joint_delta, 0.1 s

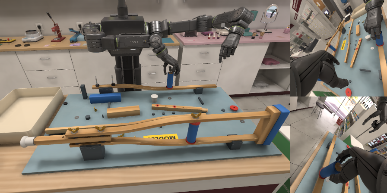R joints 93 -11 -91 86 77 -55 26, 382 264 152, 1 -1 -100, 26 97 -1, 42, tips 13 12 105, 20 66 105, 6 67 105, -8 34 53, -19 33 49. L joints 134 81 -120 75 122 -81 -50, 474 497 263, 0 0 -100, -71 70 0, 32, tips 13 -8 105, 13 -69 105, 5 -37 62, -8 -34 55, -18 -33 50. Torso joints 746. Base. Camera 1205 67 551, -83 5 -55, 7 100 -1

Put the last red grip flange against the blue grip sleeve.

R517501521500519482494501t500499500i500500500m500500500r500500502l501500501 L500500500500500500500501t500500500i500501500m500500500r500500500l500500500 B500500500
